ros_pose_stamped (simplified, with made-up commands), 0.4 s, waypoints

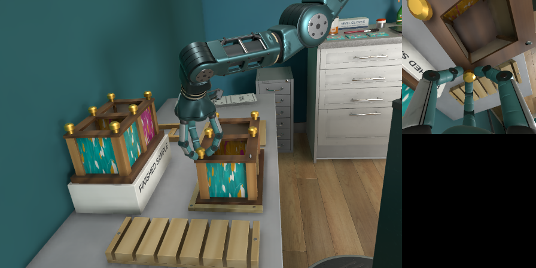R 141 499 155, 0 0 -100, -100 6 0, 25, tips 0 -22 152, 18 10 151, -18 10 152. Base. Camera -560 735 525, 86 -30 -40, -37 -92 -11
pose: {position: {x: 0.1410, y: 0.4987, z: 0.1545}, orientation: {x: 0.686, y: -0.728, z: -0.002, w: 0.002}}
gripper: {position: 0.0255}
thumb: {thumb_x: 0.0000, thumb_y: -0.0219, thumb_z: 0.1520}
index: {index_x: 0.0177, index_y: 0.0102, index_z: 0.1514}
middle: {middle_x: -0.0179, middle_y: 0.0104, middle_z: 0.1521}
base: {forward: 0.0000, left: 0.0000, turn_left: 0.000}

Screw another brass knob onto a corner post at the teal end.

pose: {position: {x: 0.1411, y: 0.4975, z: 0.1554}, orientation: {x: 0.940, y: -0.342, z: 0.000, w: 0.004}}
gripper: {position: 0.0244}
thumb: {thumb_x: 0.0000, thumb_y: -0.0192, thumb_z: 0.1523}
index: {index_x: 0.0161, index_y: 0.0094, index_z: 0.1525}
middle: {middle_x: -0.0161, middle_y: 0.0090, middle_z: 0.1522}
